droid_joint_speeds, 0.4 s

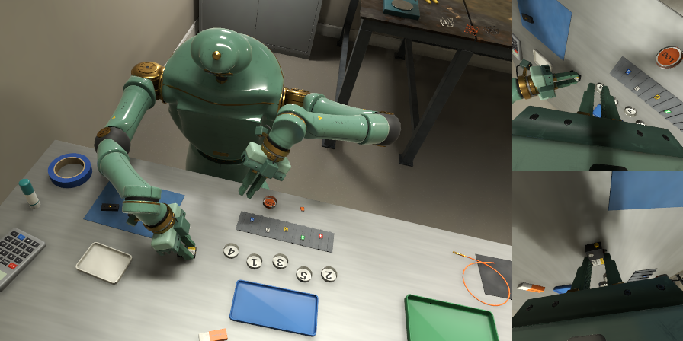R joints 118 5 -65 49 131 -111 -14, 715 19 21, -5 46 -89, -100 -10 0, 24. L joints 150 50 -92 116 131 -85 106, 580 136 120, 37 -37 -85, -13 89 -45, 13. Torso joints 38. Camera 1233 167 908, -68 -2 -73, -14 99 10

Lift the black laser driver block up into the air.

[0.17, -0.07, 0.03, -0.19, 0.18, -0.15, 0.17, 0.87, -0.01, 0.00, 0.01, 0.02, -0.08, 0.06, 0.03, 0.88, 0.000]
